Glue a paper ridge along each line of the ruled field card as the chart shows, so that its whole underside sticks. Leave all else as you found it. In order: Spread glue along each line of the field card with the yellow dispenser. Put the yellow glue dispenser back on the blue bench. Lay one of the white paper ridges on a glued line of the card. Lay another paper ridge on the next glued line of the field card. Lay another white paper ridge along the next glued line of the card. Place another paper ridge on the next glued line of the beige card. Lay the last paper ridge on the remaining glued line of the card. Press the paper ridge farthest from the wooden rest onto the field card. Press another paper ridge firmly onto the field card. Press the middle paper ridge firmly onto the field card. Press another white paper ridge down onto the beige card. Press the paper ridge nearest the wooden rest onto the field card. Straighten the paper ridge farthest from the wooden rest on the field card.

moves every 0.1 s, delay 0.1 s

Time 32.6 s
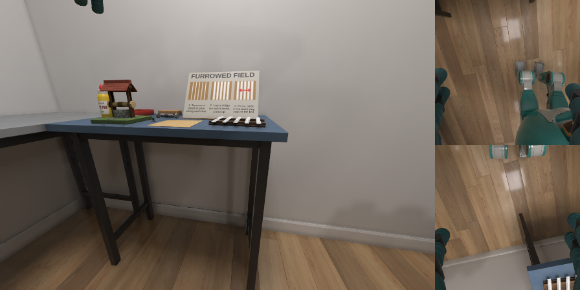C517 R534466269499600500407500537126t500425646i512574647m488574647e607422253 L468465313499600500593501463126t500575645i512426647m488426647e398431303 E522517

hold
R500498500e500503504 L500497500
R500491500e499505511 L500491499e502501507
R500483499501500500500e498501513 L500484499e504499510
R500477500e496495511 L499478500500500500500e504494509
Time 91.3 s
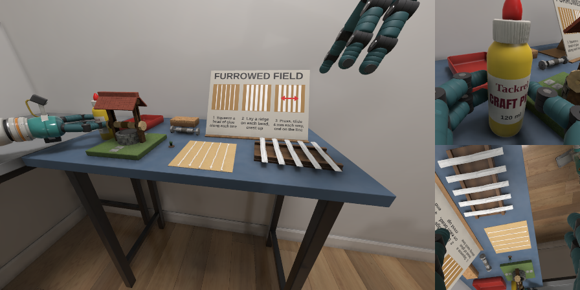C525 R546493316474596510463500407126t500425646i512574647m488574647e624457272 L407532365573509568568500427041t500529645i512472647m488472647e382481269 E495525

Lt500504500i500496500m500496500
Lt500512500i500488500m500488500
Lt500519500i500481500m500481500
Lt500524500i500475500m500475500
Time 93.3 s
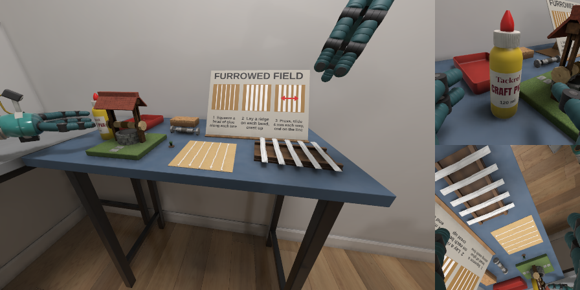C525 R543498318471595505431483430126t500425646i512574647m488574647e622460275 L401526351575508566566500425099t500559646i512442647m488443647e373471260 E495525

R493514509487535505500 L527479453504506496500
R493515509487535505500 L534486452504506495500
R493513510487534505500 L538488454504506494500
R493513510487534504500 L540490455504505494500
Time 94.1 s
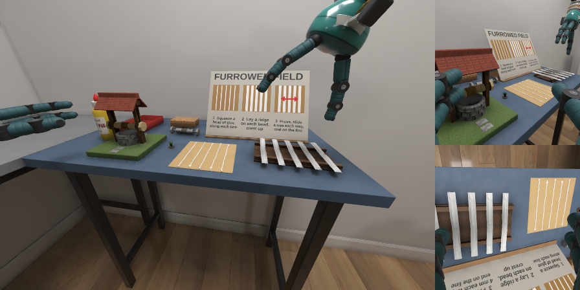C525 R537510326462593502411463526126t500425646i512574647m488574647e618466280 L430515314582490556556500417100t500559646i512442647m488443647e364460240 E495525

R492514510487535503500 L530491473502503497500
R492516510487535503500 L518497482
R492515511488535503500 L509498491
R492515511488535503500 L503499497500501500500
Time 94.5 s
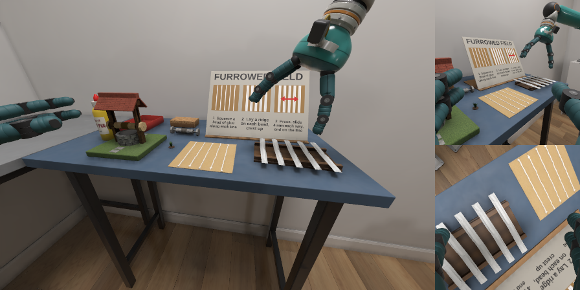C525 R533516331460591504439470573126t500425646i512574647m488574647e616469282 L441511303583487554554500416100t500559646i512442647m488443647e363460238 E495525

R493515511488535504500
R493515511488535504500
R492515511488534503500
R493513510489531503500e494504505
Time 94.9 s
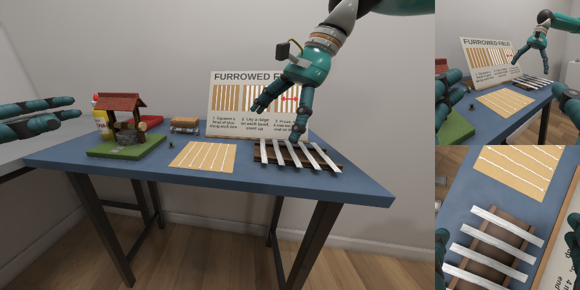C525 R530523336458590508486485598126t500425646i512574647m488574647e613473284 L441511303583487553554500416100t500559646i512442647m488443647e363460238 E495525

R494510507492524503500
R497506505495516502500
R499504502
R500501501499502500500
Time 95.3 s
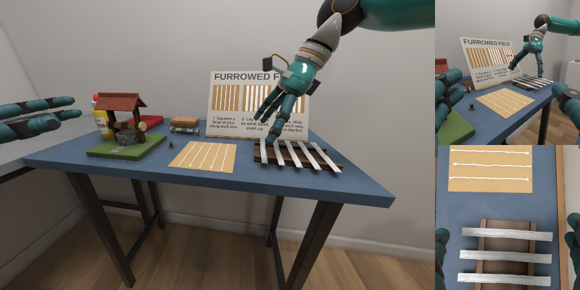C525 R528527338458590510517496598126t500425646i512574647m488574647e612474285 L441511303584487553554500416100t500559646i512442647m488443647e363460238 E495525

R500500500
hold
hold
Rt500495498i500505498m500505498
Rt500486492i500515493m500515493
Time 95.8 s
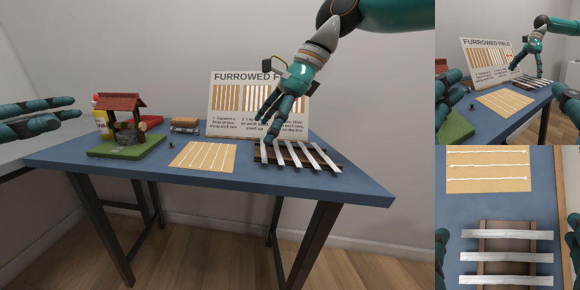C525 R528527338458590510517497598126t500424645i512574646m488574646e612474285 L441511303584487553554500416100t500559646i512442647m488443647e363460238 E495525

Rt500478484i500523486m500523486
Rt500477482i500523484m500523484
Ri500516487m500516487
Rt500492493
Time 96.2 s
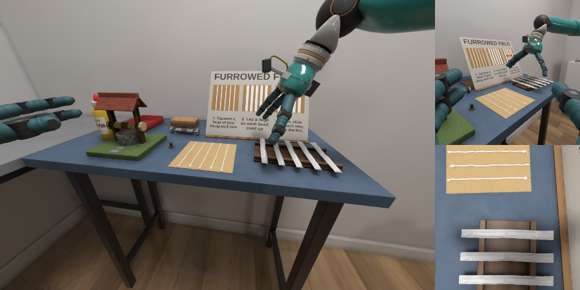C525 R528527338458590510517497598126t500400628i512598632m488598632e612474285 L441511303584487553554500416100t500559646i512442647m488443647e363460238 E495525

Ri500504497m500504497
hold
R499500499
R497503493499500500500
R495507486497501501500
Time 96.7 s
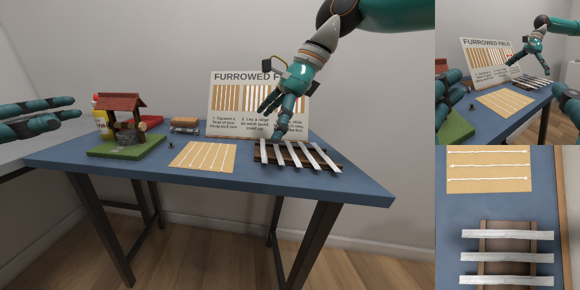C525 R527528336458590509517498598126t500398626i512602629m488602629e612474285 L441511303584487553554500416100t500559646i512442647m488443647e363460238 E495525

R494510479496501501500
R493512474495501501500
R492513472494501501500
R491513473494501502500
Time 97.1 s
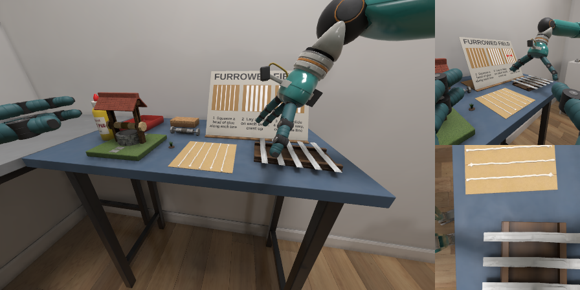C525 R524532327457590504519505598126t500398626i512602629m488602629e613477283 L441511303584487553554500416100t500559646i512442647m488443647e363460238 E495525

R493513478495501502500
R495512485497500501500
R498510492498500500500
R499508497
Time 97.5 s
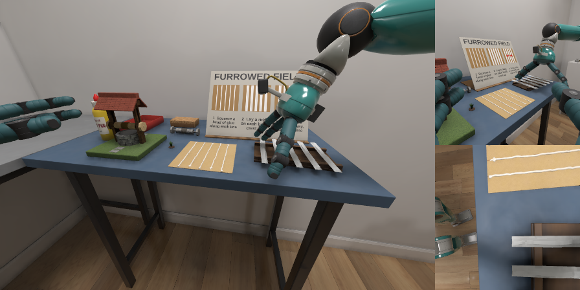C525 R522537320455589500520510598126t500398626i512602629m488602629e614480282 L441511303584487553554500416100t500559646i512442647m488443647e363460238 E495525

R499505497
R499502495
R499500493
R498500492
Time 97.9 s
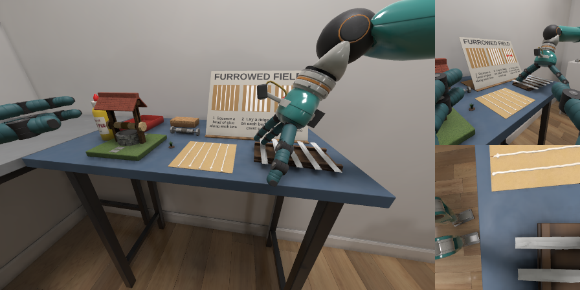C525 R522538317455589500520510598126t500398626i512602629m488603629e614480282 L441511303584487553554500416100t500559646i512442647m488443647e363460238 E495525

R498500492
R498499493e502496500
R499495496
R500490500
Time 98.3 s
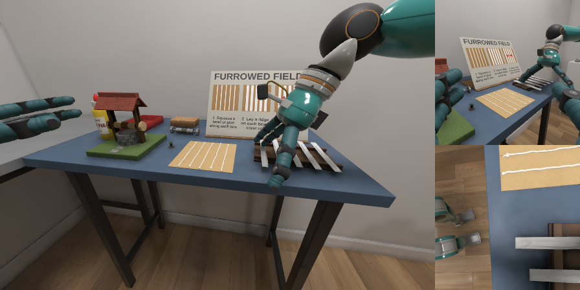C525 R521537315455589499520510597126t500398626i512602629m488603629e615479282 L441511303584487553554500416100t500559646i512442647m488443647e363460238 E495525

R502487506501500500500
R504488513503499500500
R506492520504499499500
R508496525505499498500
